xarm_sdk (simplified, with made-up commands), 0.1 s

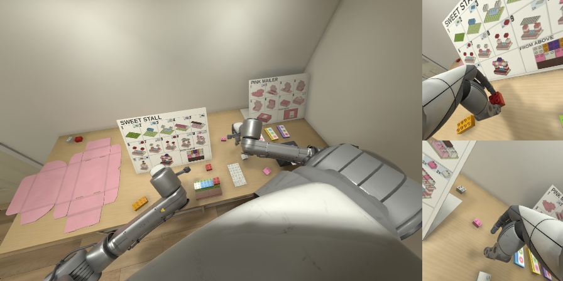R 460 -420 102, 0 0 -100, 90 -43 0, 22, tips 14 24 134, 17 78 136, 7 47 80, -11 44 71. L 462 -12 73, 0 0 -100, -99 -17 0, 14, tips 15 -28 134, 19 -69 135, 7 -48 68, -11 -46 60. Base. Head -33 52. Camera 117 -43 734, 51 -33 -79, -54 -84 0
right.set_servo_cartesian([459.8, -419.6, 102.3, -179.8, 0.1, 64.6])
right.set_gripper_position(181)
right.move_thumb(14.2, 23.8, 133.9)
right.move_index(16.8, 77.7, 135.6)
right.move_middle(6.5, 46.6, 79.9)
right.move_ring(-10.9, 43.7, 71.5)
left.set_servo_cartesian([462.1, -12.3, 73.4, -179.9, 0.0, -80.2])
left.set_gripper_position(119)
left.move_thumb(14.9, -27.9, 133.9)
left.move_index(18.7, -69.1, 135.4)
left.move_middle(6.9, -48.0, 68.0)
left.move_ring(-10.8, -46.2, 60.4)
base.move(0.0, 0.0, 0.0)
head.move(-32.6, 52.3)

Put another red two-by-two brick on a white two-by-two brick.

right.set_servo_cartesian([460.0, -419.5, 102.3, -179.8, 0.2, 64.6])
right.set_gripper_position(180)
right.move_thumb(14.2, 23.1, 133.9)
right.move_index(16.7, 77.4, 135.5)
right.move_middle(6.2, 46.8, 79.6)
right.move_ring(-10.9, 43.7, 70.8)
left.set_servo_cartesian([433.0, -49.0, 73.4, -180.3, -0.4, -90.3])
left.set_gripper_position(2)
left.move_thumb(19.4, -57.1, 123.8)
left.move_index(21.4, -40.7, 123.2)
left.move_middle(6.9, -48.1, 68.0)
left.move_ring(-10.8, -46.0, 60.6)
head.move(-32.4, 52.3)
